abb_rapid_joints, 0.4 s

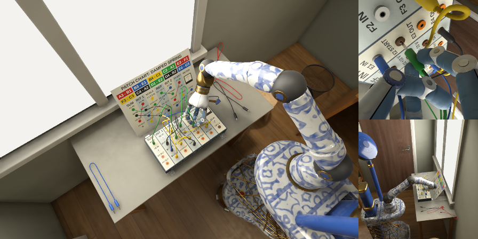R joints -11 51 2 77 39 78 -133, 501 254 92, -43 56 -71, -43 56 71, 17, tips 0 28 102, 11 0 144, -9 -4 141. Torso joints 458. Base. Camera 263 509 995, 30 -22 -93, -58 -82 1
MoveAbsJ [-10.6,51.0,1.8,77.4,39.3,78.1,-133.5], vmax, fine, tool0;
g_MoveTo 16.7;
Set_thumb [0.0,28.0,102.1];
Set_index [11.4,0.4,143.7];
Set_middle [-8.6,-4.3,140.8];
Set_torso [458.2];
Set_base [0.0,0.0,0.0];

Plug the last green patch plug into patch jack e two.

MoveAbsJ [-10.4,51.7,2.0,78.0,39.2,77.1,-134.2], vmax, fine, tool0;
g_MoveTo 20.1;
Set_thumb [0.0,28.5,101.8];
Set_index [-12.8,-5.4,127.4];
Set_middle [12.4,-1.4,129.8];
Set_base [-0.1,0.2,0.0];
